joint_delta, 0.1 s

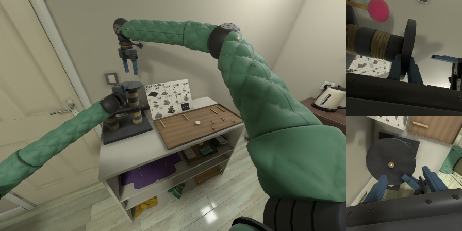R joints 115 22 -104 70 -67 94 106, 926 -74 1286, 0 0 -100, -87 -50 0, 78. L joints 64 32 -62 109 1 -47 -26, 907 -24 1187, 90 -43 0, 0 0 100, 15. Torso joints 691. Base. Head -22 34. Camera 149 -33 1468, 76 -31 -57, -38 -93 0

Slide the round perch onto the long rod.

R496519503523492497454484 L500501500503501499500517 B500500500 E501500
